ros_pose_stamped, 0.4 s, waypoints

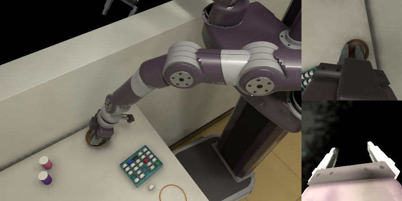R 306 -543 213, 64 23 -73, 62 -71 32, 94. L 557 -137 36, 44 -13 -89, -27 -96 0, 22. Camera 563 338 856, -26 -54 -80, -90 43 1
right_pose: {position: {x: 0.3055, y: -0.5429, z: 0.2127}, orientation: {x: 0.851, y: 0.377, z: 0.365, w: 0.026}}
right_gripper: {position: 0.0940}
left_pose: {position: {x: 0.5572, y: -0.1370, z: 0.0360}, orientation: {x: 0.962, y: -0.135, z: 0.235, w: 0.032}}
left_gripper: {position: 0.0218}

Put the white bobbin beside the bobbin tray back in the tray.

right_pose: {position: {x: 0.3057, y: -0.5431, z: 0.2125}, orientation: {x: 0.851, y: 0.377, z: 0.365, w: 0.026}}
left_pose: {position: {x: 0.5525, y: -0.1250, z: 0.0739}, orientation: {x: 0.964, y: -0.127, z: 0.232, w: 0.030}}
left_gripper: {position: 0.0268}
